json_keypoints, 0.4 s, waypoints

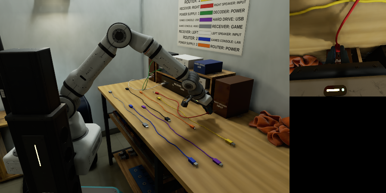R 182 -690 45, 28 -51 -81, 87 49 0, 13. Base. Camera -763 -423 491, 93 6 -36, 5 -100 -3
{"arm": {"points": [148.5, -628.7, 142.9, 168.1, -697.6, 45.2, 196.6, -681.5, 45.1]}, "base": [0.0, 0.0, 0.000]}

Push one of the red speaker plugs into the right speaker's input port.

{"arm": {"points": [156.7, -646.4, 144.5, 181.8, -712.2, 46.8, 199.3, -702.5, 46.8]}}
